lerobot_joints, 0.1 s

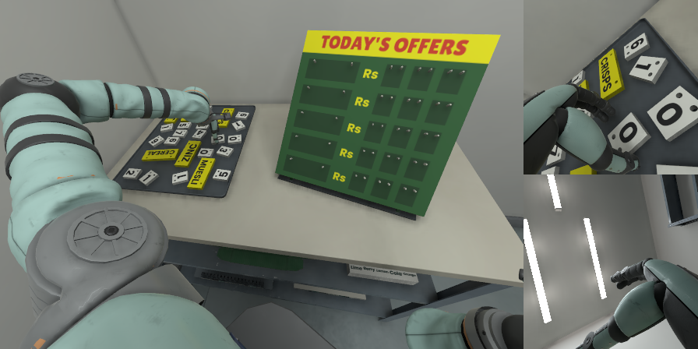R joints 10 11 -36 132 -134 -68 -128, 289 -112 315, 15 44 89, 5 -90 44, 81, tips 13 -10 103, 18 89 104, 3 90 105. L joints 66 102 -83 97 74 -55 96, 472 589 33, 0 0 -100, -66 -75 0, 56, tips 13 -5 105, 18 -74 106, 4 -74 105. Torso joints 213. Base. Head 39 42. Camera 140 55 482, 46 47 -75, 62 -78 -10
{"right_j1.pos": 10.2, "right_j2.pos": 11.2, "right_j3.pos": -35.7, "right_j4.pos": 131.6, "right_j5.pos": -134.0, "right_j6.pos": -68.1, "right_j7.pos": -127.9, "right_grip.pos": 100, "right_thumb_x.pos": 12.6, "right_thumb_y.pos": -10.4, "right_thumb_z.pos": 103.3, "right_index_x.pos": 17.8, "right_index_y.pos": 89.1, "right_index_z.pos": 104.3, "right_middle_x.pos": 3.4, "right_middle_y.pos": 89.7, "right_middle_z.pos": 105.3, "left_j1.pos": 66.1, "left_j2.pos": 102.1, "left_j3.pos": -83.3, "left_j4.pos": 96.6, "left_j5.pos": 73.9, "left_j6.pos": -54.7, "left_j7.pos": 96.3, "left_grip.pos": 69, "left_thumb_x.pos": 12.7, "left_thumb_y.pos": -5.2, "left_thumb_z.pos": 104.8, "left_index_x.pos": 17.7, "left_index_y.pos": -73.6, "left_index_z.pos": 105.7, "left_middle_x.pos": 3.6, "left_middle_y.pos": -73.5, "left_middle_z.pos": 105.3, "t1.pos": 213.1, "forward.pos": 0.0, "left.pos": 0.0, "turn_left.pos": 0.0, "pan.pos": 39.0, "tilt.pos": 42.0}

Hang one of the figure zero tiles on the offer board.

{"right_j1.pos": 10.2, "right_j2.pos": 11.2, "right_j3.pos": -35.7, "right_j4.pos": 131.6, "right_j5.pos": -134.0, "right_j6.pos": -68.1, "right_j7.pos": -127.9, "right_grip.pos": 100, "right_thumb_x.pos": 12.6, "right_thumb_y.pos": -10.3, "right_thumb_z.pos": 103.3, "right_index_x.pos": 17.8, "right_index_y.pos": 89.0, "right_index_z.pos": 104.3, "right_middle_x.pos": 3.4, "right_middle_y.pos": 89.6, "right_middle_z.pos": 105.3, "left_j1.pos": 65.6, "left_j2.pos": 101.7, "left_j3.pos": -83.5, "left_j4.pos": 96.5, "left_j5.pos": 73.0, "left_j6.pos": -54.2, "left_j7.pos": 97.0, "left_grip.pos": 69, "left_thumb_x.pos": 12.8, "left_thumb_y.pos": -4.9, "left_thumb_z.pos": 104.8, "left_index_x.pos": 17.7, "left_index_y.pos": -73.7, "left_index_z.pos": 105.6, "left_middle_x.pos": 3.6, "left_middle_y.pos": -73.3, "left_middle_z.pos": 105.3, "t1.pos": 213.1, "forward.pos": 0.0, "left.pos": 0.0, "turn_left.pos": 0.0, "pan.pos": 38.9, "tilt.pos": 42.0}
